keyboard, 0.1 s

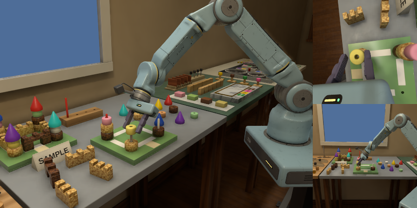R -89 339 765, -38 76 -52, -81 -1 58, 43. Camera 439, 0 33 95, 100 -1 0

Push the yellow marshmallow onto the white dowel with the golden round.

> a1 r1 w1
